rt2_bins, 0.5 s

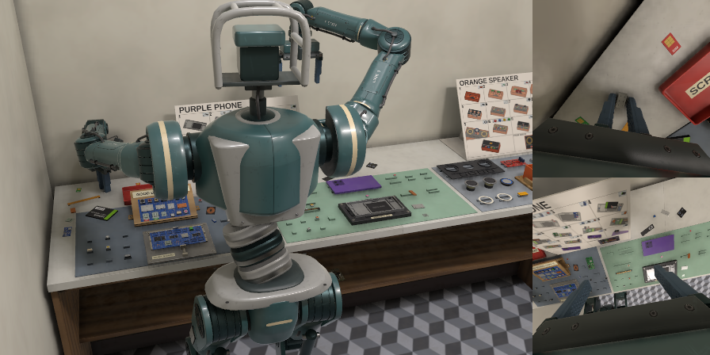R 447 -239 377, 0 0 -100, 0 -100 0, 110. L 603 375 9, -1 0 -100, -87 -49 1, 21. Base. Camera -1134 311 953, 84 -24 -48, -27 -96 1

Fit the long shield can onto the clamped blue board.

0 128 128 128 128 128 128 0 128 128 128 128 128 126 207 128 128 128
